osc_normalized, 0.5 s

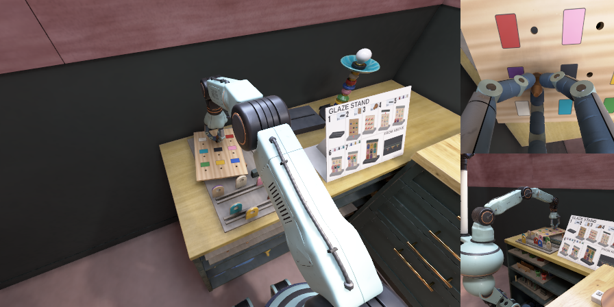R 665 -16 69, 1 -2 -100, -68 73 -3, 7, tips 0 -11 146, 10 6 147, -11 6 147. Base. Camera 45 180 697, 61 -25 -75, -38 -92 0

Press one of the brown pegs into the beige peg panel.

[0.007, 0.015, -0.038, 0.000, 0.000, 0.000, 1.00, 0.000, 0.000, 0.000, 0.000, 0.000, 0.000, 0.000, 0.000, 0.000, 0.000, 0.000, 0.000]
